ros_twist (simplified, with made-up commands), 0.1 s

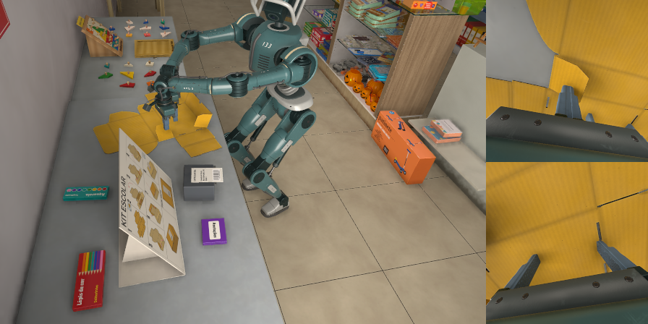R 548 -50 15, 1 0 -100, -2 -100 0, 109. L 619 91 41, 0 0 -100, 7 -100 0, 0. Base. Camera 987 1356 972, -40 -65 -65, -88 47 7

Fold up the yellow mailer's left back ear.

right_twist: {linear: {x: 0.000, y: 0.000, z: 0.000}, angular: {x: 0.00, y: 0.00, z: 0.00}}
right_gripper: {position: 0.110}
left_twist: {linear: {x: 0.006, y: -0.023, z: -0.039}, angular: {x: 0.00, y: -0.04, z: 0.00}}
left_gripper: {position: 0.000}
cmd_vel: {linear: {x: 0.000, y: 0.000}, angular: {z: 0.00}}
